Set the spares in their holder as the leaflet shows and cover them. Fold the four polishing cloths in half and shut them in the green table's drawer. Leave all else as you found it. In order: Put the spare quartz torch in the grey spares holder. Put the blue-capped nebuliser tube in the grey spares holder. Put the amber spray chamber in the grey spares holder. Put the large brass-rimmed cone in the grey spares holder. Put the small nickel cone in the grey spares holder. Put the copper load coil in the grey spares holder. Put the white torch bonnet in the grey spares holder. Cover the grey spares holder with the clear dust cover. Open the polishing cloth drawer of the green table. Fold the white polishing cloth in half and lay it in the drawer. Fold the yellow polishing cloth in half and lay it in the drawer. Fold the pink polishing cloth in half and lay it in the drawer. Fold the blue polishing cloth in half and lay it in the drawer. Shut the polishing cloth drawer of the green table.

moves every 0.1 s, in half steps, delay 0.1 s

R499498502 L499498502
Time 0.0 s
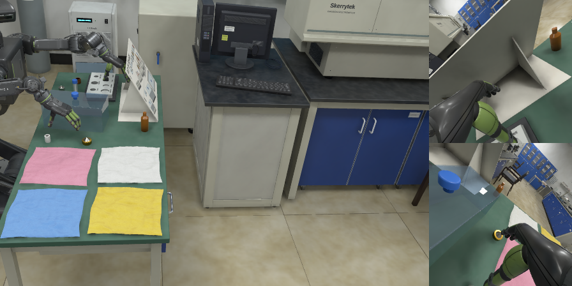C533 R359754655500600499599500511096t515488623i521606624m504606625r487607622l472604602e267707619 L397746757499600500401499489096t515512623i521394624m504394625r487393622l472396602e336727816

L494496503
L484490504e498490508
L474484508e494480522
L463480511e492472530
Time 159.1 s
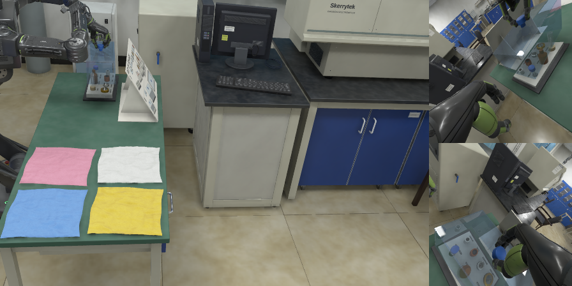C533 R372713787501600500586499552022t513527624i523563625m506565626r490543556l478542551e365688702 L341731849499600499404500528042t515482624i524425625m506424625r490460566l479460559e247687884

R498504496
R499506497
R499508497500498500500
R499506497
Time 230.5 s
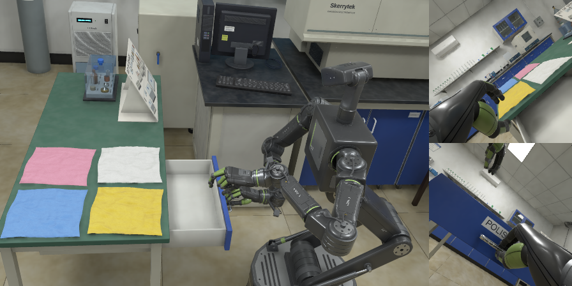C533 R540801603415551489450414493000t514545623i517554625m503551623r490543556l478542551e596783685 L525743552443582505582557493042t515482624i524425625m506424625r490460566l479460559e612722481

R521484503
R521484503
R521484503
R521484503e500500500
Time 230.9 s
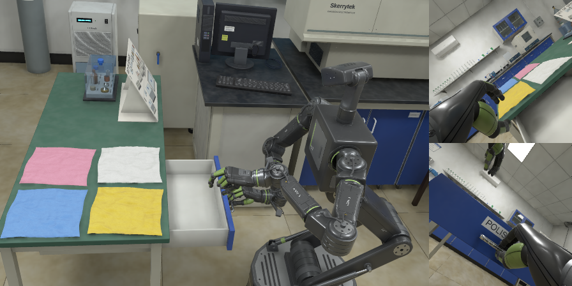C533 R543801603415551489450414493000t514545623i517554625m503551623r490543556l478542551e597784686 L525743552443582505582557493042t515482624i524425625m506424625r490460566l479460559e612722481

R521484503
R521484503
R521484503
R521482503
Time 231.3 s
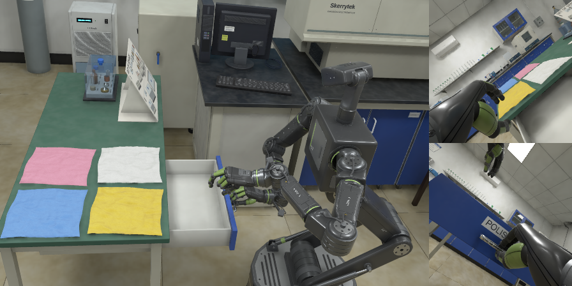C533 R545801604415551489450414493000t514545623i517554625m503551623r490543556l478542551e597784686 L525743552443582505582557493042t515482624i524425625m506424625r490460566l479460559e612722481

R521482503
R521484503
R520484502
hold
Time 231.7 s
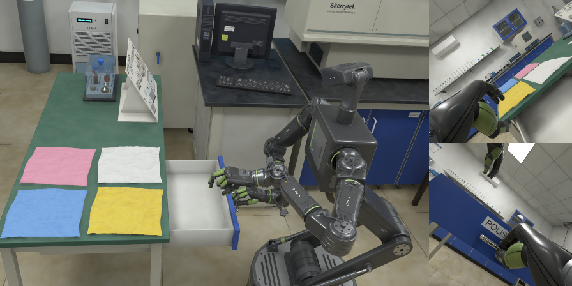C533 R548801604415551490450414493000t514545623i517554625m503551623r490543556l478542551e599784686 L525743551443582505582557493042t515482624i524425625m506424625r490460566l479460559e612722481

hold
hold
R502498501500500500500
hold
hold
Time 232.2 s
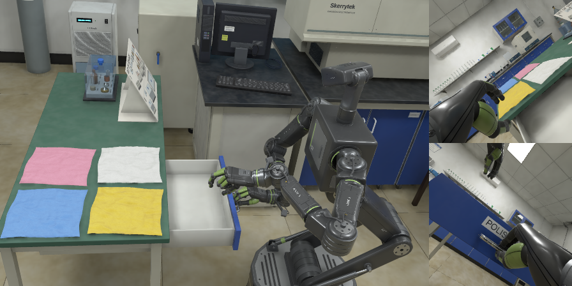C533 R548802604415551490450414493000t514546623i517554625m504550623r490543556l478542551e599784686 L525743552443582505581557493042t515482624i524425625m506424625r490460566l479460559e612722481

hold
Rm501489494
R502498501500500500500
Rt505530482m500488493
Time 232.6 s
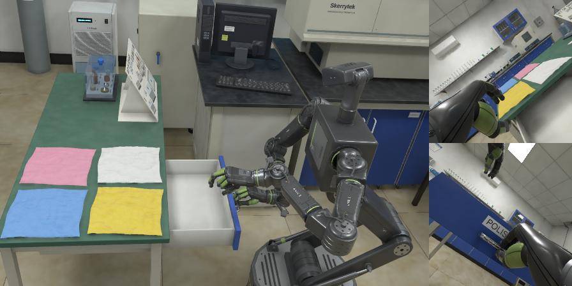C533 R548802604415551490449414493000t515546623i517554625m505550623r490543556l478542551e599784686 L525743552443582505581557493042t515482624i524425625m506424625r490460566l479460559e612722481

Rt504530481i502484492m497488493
Rm498489493
Rt503528481i499484492
Rt502527481m496491494
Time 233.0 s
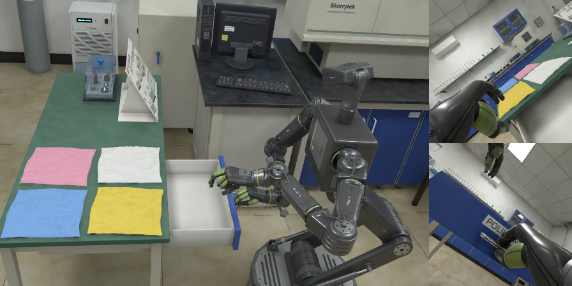C533 R547802605415551490449414493000t518547622i527552624m508549623r490543556l478542551e599784687 L525743552443582505581557493042t515482624i524425625m506424625r490460566l479460559e612722481

Rt503526482
Rt504525484m499493496
Rt503510493i497494498m501498499
Rt500495500i502503502m501503502
Rt500493499i502505501m500505501
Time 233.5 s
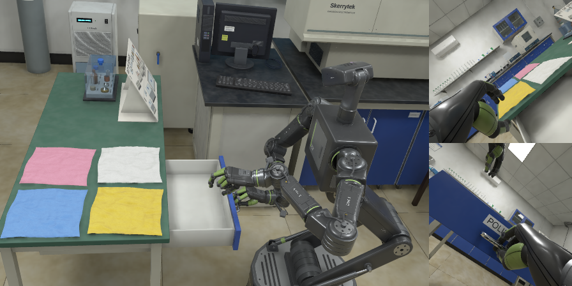C533 R547803604415552490449414493000t516549620i525553624m503546621r490543556l478542551e599785686 L525743552443582505582557493042t515482624i524425625m506424625r490460566l479460559e612722481

Rt500493500i502506500m500506501
Rt499486502i501511500m500513502r500499502l500499501
Rt499481504i500514501m501520502r500497503l501498505
Rt499484503m502519502r500498506l500499504
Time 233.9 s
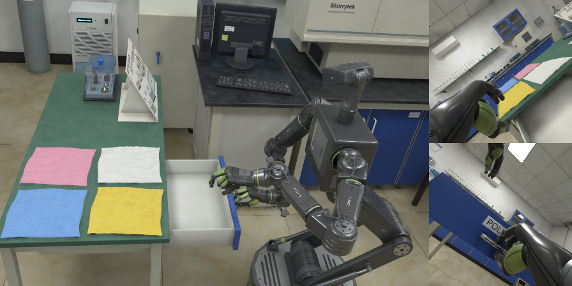C533 R548802604415551490449414493003t516539620i527561625m503555623r490543556l478541551e599785686 L525743551443582505581558493042t515482624i524425625m506424625r490460566l479460559e612722481

Rt499490502i497505500m503509501r500499504l501498504
Rm502501501l500499504
Rt500498501r500500502l501499504
Ri499500500r500500502
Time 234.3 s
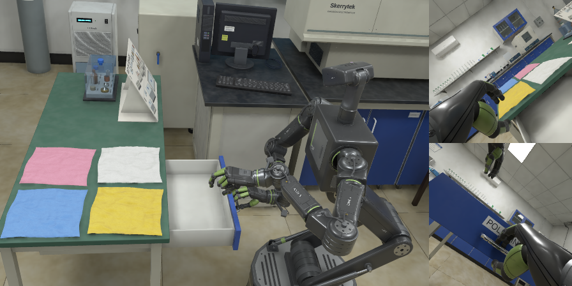C533 R548802604415551490449414493033t515523623i525571626m506572625r490540562l479539556e599785686 L525743551443582505581558493042t515482624i524425625m506424625r490460566l479460559e612722481

Rr500500502
Rr500500502
Rt500501501i500499500r500500502
Rr500500502
R505492503499500502500
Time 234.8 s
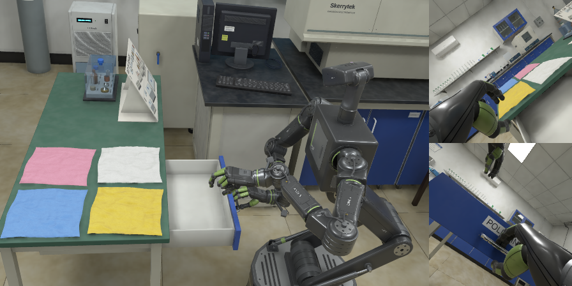C533 R548802604415551490449414493033t515522624i524571626m506571625r490540565l479539559e599785686 L525743552443582505581558493042t515482624i524425625m506424625r490460566l479460559e612722481

R517478503498500503500
R526472503496500502500t500499500i500501500m500501500
R525476505
R525480505m500501500
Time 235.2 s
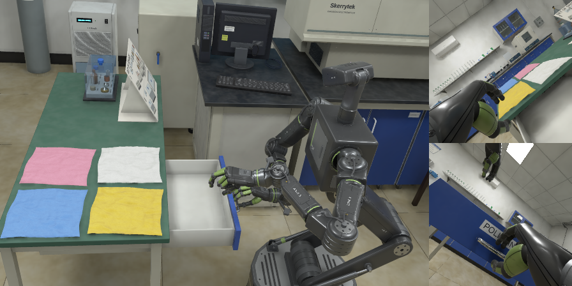C533 R551798604414550489450413494032t515523625i524570626m506571625r490540566l479539559e600785687 L525743552443582505581558493042t515482624i524425625m506424625r490460566l479460559e612722481

R525482505499500502500
R523484504t500499500i500501500m500501500
R519486504
R512492503
